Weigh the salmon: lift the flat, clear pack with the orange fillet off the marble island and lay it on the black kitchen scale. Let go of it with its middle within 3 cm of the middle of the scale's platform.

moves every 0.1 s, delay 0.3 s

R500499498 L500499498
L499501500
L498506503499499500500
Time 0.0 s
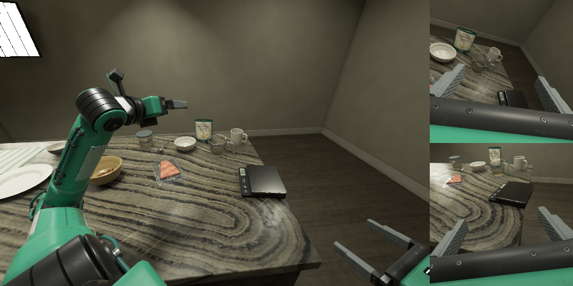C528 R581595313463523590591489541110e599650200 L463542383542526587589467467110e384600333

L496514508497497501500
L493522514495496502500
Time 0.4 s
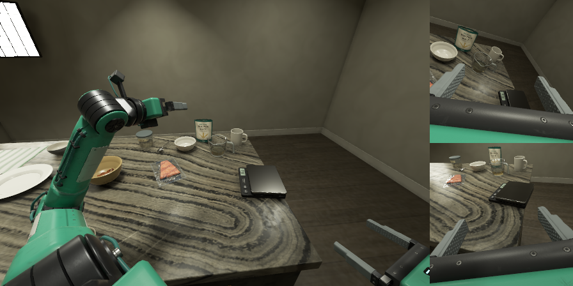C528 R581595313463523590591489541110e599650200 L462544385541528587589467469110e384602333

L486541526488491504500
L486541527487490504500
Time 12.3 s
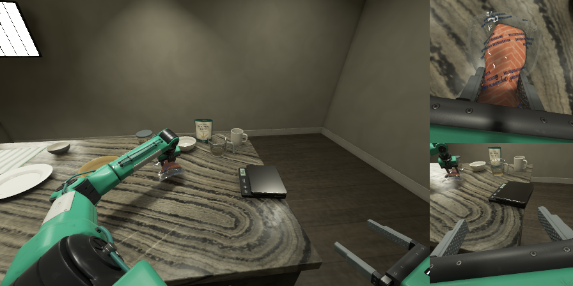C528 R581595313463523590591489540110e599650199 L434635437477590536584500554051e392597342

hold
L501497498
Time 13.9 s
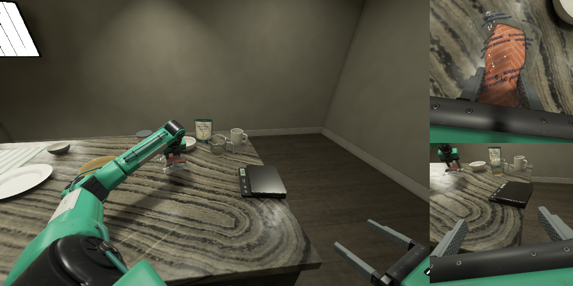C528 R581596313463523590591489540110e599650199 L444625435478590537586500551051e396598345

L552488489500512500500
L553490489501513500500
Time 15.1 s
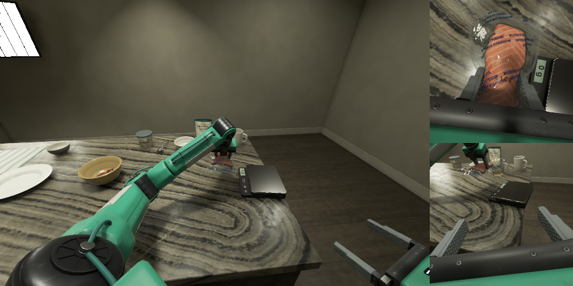C528 R581595313463523590591489540110e599650199 L511616422502590544600500494051e433606359

L553505488501513500500
L553509488500512499500e538505497
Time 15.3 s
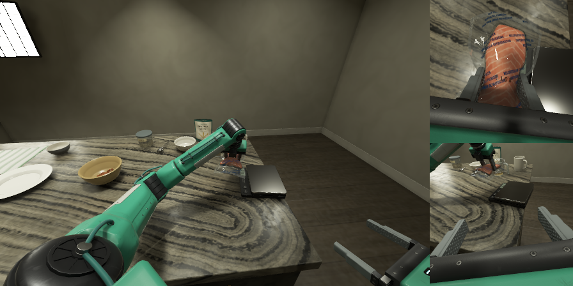C528 R581595313463523590591489540110e599650199 L523617419507590543599500484051e440606360

L549512488500510499500
L542518489501507500500
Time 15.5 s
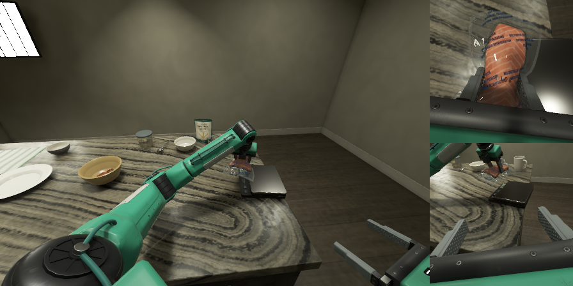C528 R581595313463523590591489540110e598650199 L535618417511590543597500474051e448606360

L534522491501504500500
L521523494
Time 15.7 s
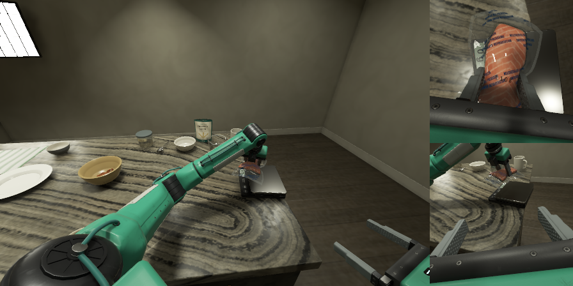C528 R581595313463523590591489540110e598650199 L546621414516590541594499466051e456607360

L510521497
L503515499
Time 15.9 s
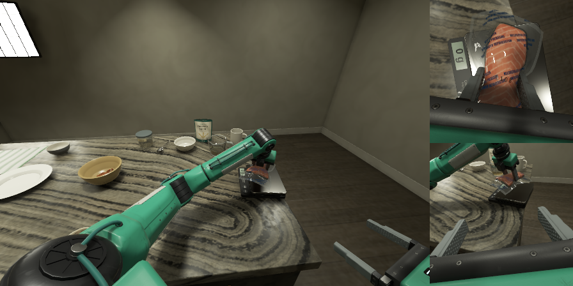C528 R580595313463523590591489540110e598650199 L555626412517590541592500461051e463608359

L501509498
L500504498500500499500
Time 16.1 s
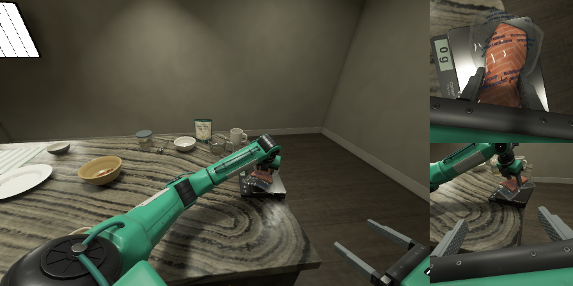C528 R580595313463523590591489540110e598650199 L559631412517590541592500461051e467610358

hold
hold
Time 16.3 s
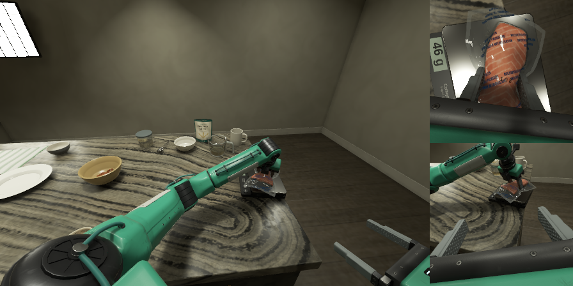C528 R580595313463523590591489540110e598650199 L560634412517590541592500461051e467611357

hold
hold
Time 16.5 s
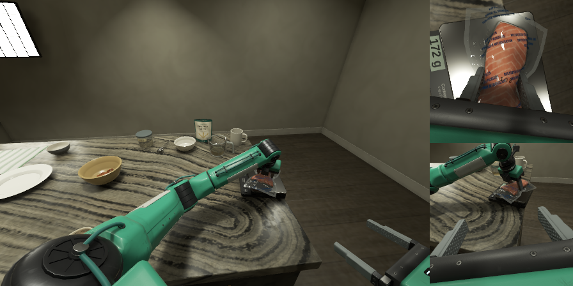C528 R580595313463523590591489540110e598650199 L560635411518590541592499461051e467612356

hold
hold
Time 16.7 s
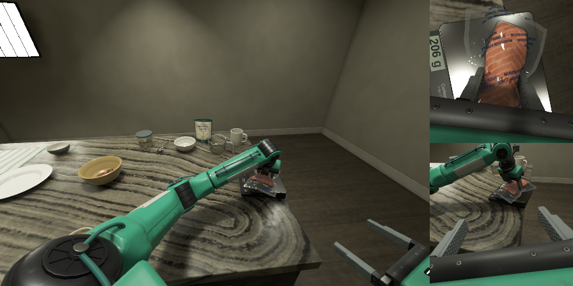C528 R581595313463523590591489540110e598650199 L560635411518590541592499461051e467612356

hold
hold
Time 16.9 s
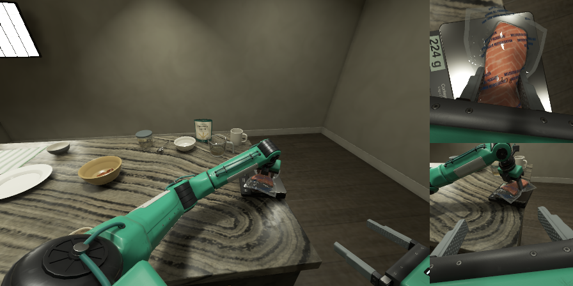C528 R581595313463523590591489540110e598650199 L560635411518590541592499461051e467612356

L499500499500500500540
L499500499500500500540
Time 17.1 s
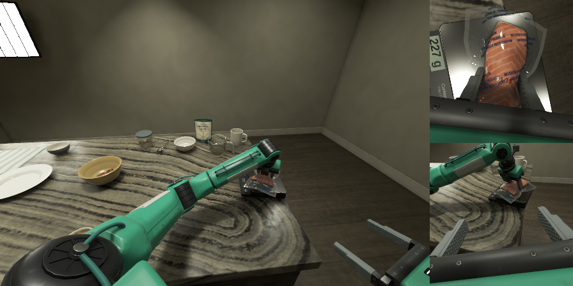C528 R581595313463523590591489540110e598650199 L560635411518590541592499461051e467612356

L500499499500500500540
L500498499500500500518
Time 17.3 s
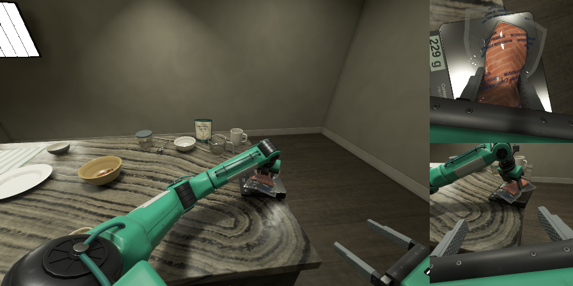C528 R581595313463523590591489540110e598650199 L560635411518590541592499461051e467612356

hold
hold
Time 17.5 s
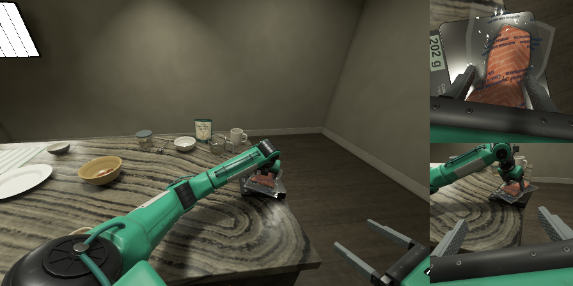C528 R581595313463523590591489540110e598650199 L560635411518590541592499461090e467612356

L499498499501500500512
L499494500
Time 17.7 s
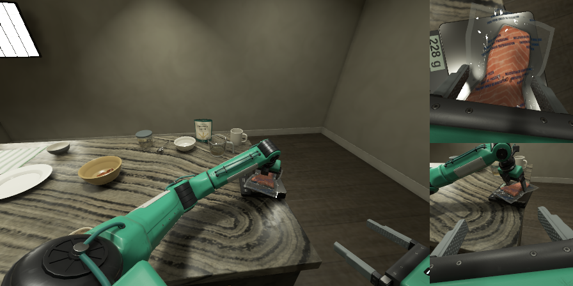C528 R580595313463523590591489540110e598650199 L560635411518590540592499461098e467612356

L498489500500499501500
L496478497
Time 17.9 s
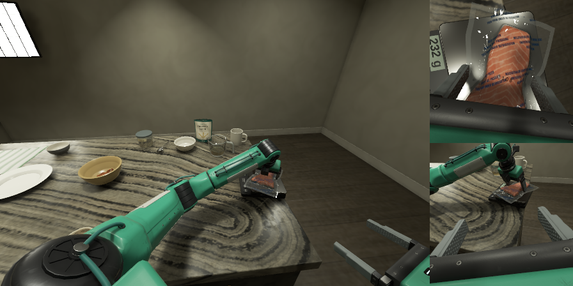C528 R580595313463523590591489540110e598650199 L560635411518590541592499461108e467612356

L495468493500500500500
L491461488502500499500
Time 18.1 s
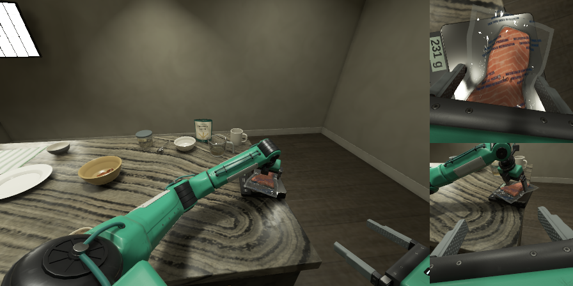C528 R581595313463523590591489540110e598650199 L560634412518589541592500461110e467612357

L487459483504500498500
L484464481505500498500e489497503
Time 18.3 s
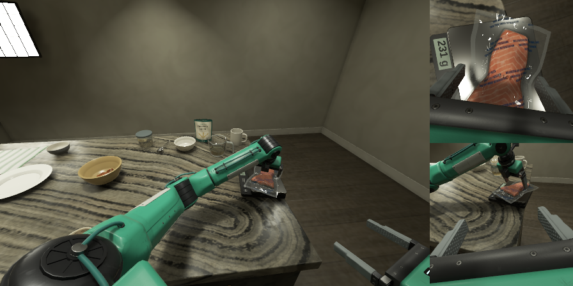C528 R580595313463523590591489540110e598650199 L559629411517590541592500461110e467610357

L485470481504500499500e491499501
L488479485503500499500
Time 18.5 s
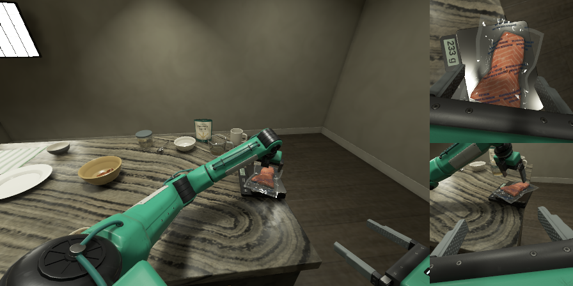C528 R580595313463523590591489541110e598650199 L557620408518588543592500461110e466608359

L492488489
L496495494
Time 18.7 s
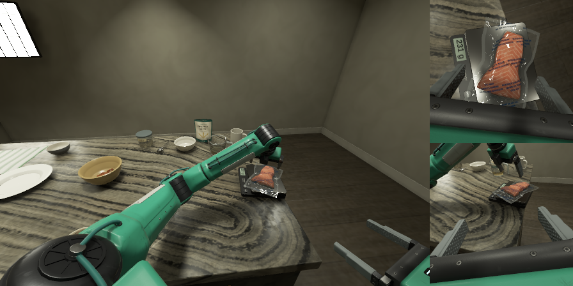C528 R581595313463523590591489541110e598650199 L554612404520586546592500461110e463607360

L498497498
hold
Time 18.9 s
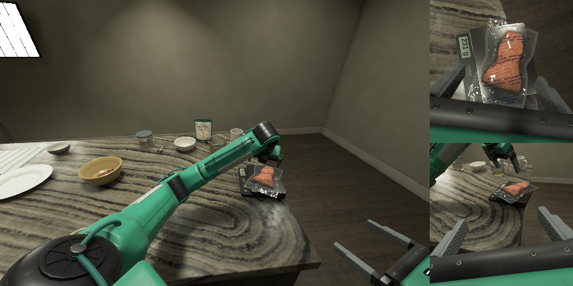C528 R581596313463523590591489541110e598651199 L551609401520585548592500461110e461607360

hold
hold
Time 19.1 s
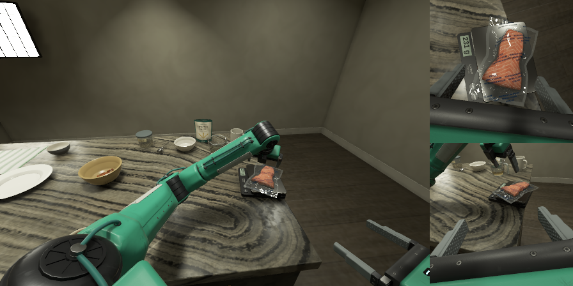C528 R581596313463523590591489541110e598651199 L551608400520585548592500461110e460607360

hold
L500500499
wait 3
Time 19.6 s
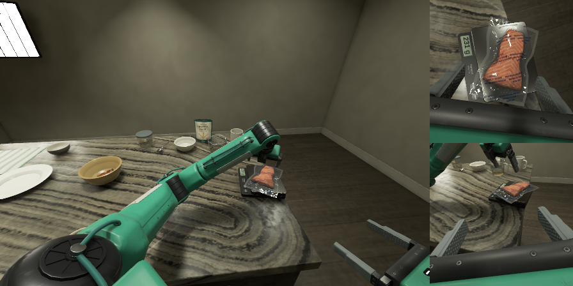C528 R581596313463523590591489540110e598651199 L551608401520585548592500461110e460607360

hold
hold
